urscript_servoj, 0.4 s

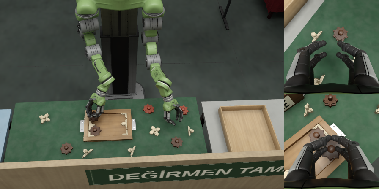R joints -15 -34 92 53 115 107 -73, 549 -202 83, 46 -41 -79, -66 -75 0, 0, tips 18 -7 146, 18 6 146, -18 16 147, -18 -19 147. L joints 4 -8 63 66 133 103 -101, 631 304 96, 54 30 -79, 48 -88 -1, 27, tips 18 22 146, 18 -22 146, -18 -22 146, -18 22 146. Torso joints 679. Base. Camera 1506 -63 1674, -56 10 -82, 9 99 5
servoj([-0.2699, -0.5928, 1.6020, 0.9312, 2.0031, 1.8760, -1.2724]) # right
rq_move(255) # right
set_thumb([0.018, -0.007, 0.146]) # right
set_index([0.018, 0.006, 0.146]) # right
set_middle([-0.018, 0.016, 0.147]) # right
set_ring([-0.018, -0.019, 0.147]) # right
servoj([0.0735, -0.1432, 1.0947, 1.1539, 2.3169, 1.7967, -1.7679]) # left
rq_move(199) # left
set_thumb([0.018, 0.022, 0.146]) # left
set_index([0.018, -0.022, 0.146]) # left
set_middle([-0.018, -0.022, 0.146]) # left
set_ring([-0.018, 0.022, 0.146]) # left
set_torso([0.679])
set_base([0.000, 0.000, 0.0000])

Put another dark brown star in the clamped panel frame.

servoj([-0.2871, -0.5702, 1.5854, 0.9190, 2.0091, 1.8687, -1.2570]) # right
set_thumb([0.018, -0.005, 0.146]) # right
set_index([0.018, 0.003, 0.145]) # right
set_middle([-0.018, 0.011, 0.145]) # right
set_ring([-0.018, -0.014, 0.145]) # right
servoj([0.0735, -0.1442, 1.0951, 1.1548, 2.3173, 1.7969, -1.7682]) # left
set_base([0.000, 0.000, 0.0003])
